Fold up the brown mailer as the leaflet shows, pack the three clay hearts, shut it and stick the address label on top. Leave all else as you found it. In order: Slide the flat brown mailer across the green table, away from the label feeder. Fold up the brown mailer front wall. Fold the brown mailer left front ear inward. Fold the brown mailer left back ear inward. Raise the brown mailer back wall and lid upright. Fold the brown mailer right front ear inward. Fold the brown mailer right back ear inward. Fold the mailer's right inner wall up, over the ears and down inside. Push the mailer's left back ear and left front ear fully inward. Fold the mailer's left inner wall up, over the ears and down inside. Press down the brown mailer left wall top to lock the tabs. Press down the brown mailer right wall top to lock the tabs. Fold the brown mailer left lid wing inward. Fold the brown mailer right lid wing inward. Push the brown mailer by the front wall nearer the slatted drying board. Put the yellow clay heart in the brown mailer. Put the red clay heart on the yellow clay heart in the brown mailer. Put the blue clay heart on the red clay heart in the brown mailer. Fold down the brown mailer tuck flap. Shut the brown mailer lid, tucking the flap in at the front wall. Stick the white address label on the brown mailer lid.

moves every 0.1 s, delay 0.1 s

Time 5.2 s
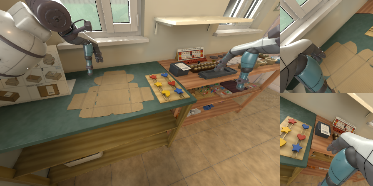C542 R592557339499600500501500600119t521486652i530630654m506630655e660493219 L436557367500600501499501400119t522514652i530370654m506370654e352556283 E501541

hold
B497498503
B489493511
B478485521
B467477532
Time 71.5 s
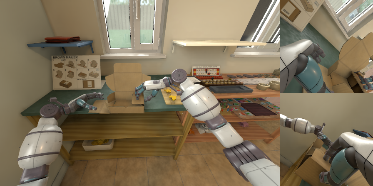C533 R500592375452587513412453490037t522530653i530587655m506587654e603609294 L425602378599514502502499400119t521533642i530352639m506357643e397642249 E497533

Lt499517485i500484488
Lt501507492m500488491
Lt501503496
hold
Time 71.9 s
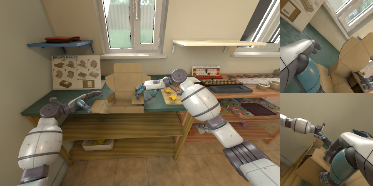C533 R500592375452587513413453490037t522530653i530587655m506587654e603609294 L425602378599514502502499400119t521544631i530340630m506341632e397642249 E497533

L501501500
L516500500
Ri499490498 L535498500
Ri499490498 L546498500
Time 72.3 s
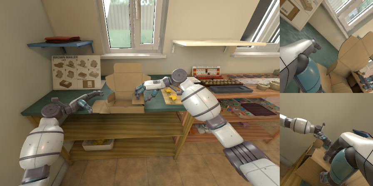C533 R500592375452587513412453490037t522529653i530587655m506587654e603609294 L432601378599514502502499400119t521545630i530340630m506340631e400643249 E497533

L545498500
Ri500490498 L539499500
L533500501
L527501501
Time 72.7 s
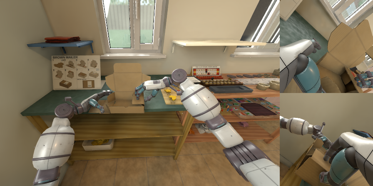C533 R500592375452587513413453490037t522529653i529586655m506587654e603609294 L448601378599514502502499400119t521545630i530340630m506340631e406646249 E497533

L522500501
L513500501e510503501
Rt500501500i501491498 L506501501
Ri501492498
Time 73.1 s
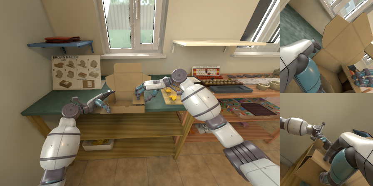C533 R500592375452587513412453490037t521528653i529584654m506587654e603609294 L454601378599514501502499400119t521545630i530340630m506340631e410647249 E497533

Ri501493498
Lt500498501i500501501m500501501
Rt500503500i500494498 Lt500494504i500505505m500504505
Ri500494499 Lt500492508i500508508m500508508
Lt500489510i500510509m500510509
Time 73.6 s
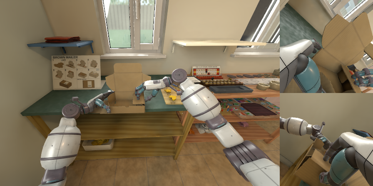C533 R500592376452587513412453490037t521529653i530584654m506587654e603609294 L454601378599514501501499400119t522543631i530343633m506342634e410647249 E497533

Ri500495499 Lt500489510i500511509m500511509
Rt500503500 Lt500488508i500511508m500511508
Lt500494505i500499499m500511508
Ri500497500 Lt500498500i500503501m500499498
